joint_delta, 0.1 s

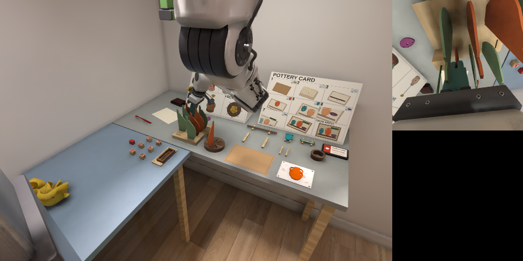R joints -9 50 -70 65 -122 72 141, 693 470 906, -8 33 -94, -97 -24 0, 2. Torso joints 568. Base. Camera 10 -271 1452, 58 60 -55, 71 -71 -4

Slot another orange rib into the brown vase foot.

R501502500505501504503498 B500500500
